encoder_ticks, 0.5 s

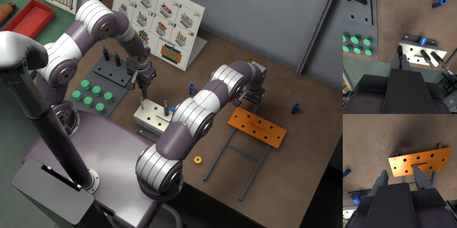R joints 7 69 17 55 0 40 -8, 565 -254 103, -1 0 -100, 1 -100 0, 70. L joints -15 25 34 103 -1 18 17, 387 100 206, 0 1 -100, 0 -100 -1, 9. Torso joints 918. Base. Camera -250 -457 1573, 38 26 -89, 52 -85 -3
2131,2833,2240,2669,2049,2500,1956,70,1872,2331,2439,3217,2033,2256,2242,9,918,0,0,2048

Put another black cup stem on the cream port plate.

2131,2833,2240,2669,2050,2499,1956,70,1768,2349,2434,3196,2055,2264,2324,0,918,0,0,2048
